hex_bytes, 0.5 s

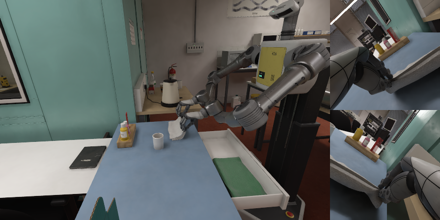R 93 507 1183, -42 91 -2, -91 -42 -4, 0, tips 17 41 135, 25 57 137, 7 58 137, -11 52 132. L 105 508 964, -42 91 -2, 91 42 5, 0, tips 17 -41 134, 28 -56 136, 6 -59 136, -11 -52 132. Base. Camera 1381, -2 36 93, 100 4 0

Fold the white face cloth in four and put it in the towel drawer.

7FC4E18DC5DE7F57E5FFF8008008008008008008037ED7F68008008007FCB218E3A108037FDFFF8028027FE800800800800800800800800800800800800
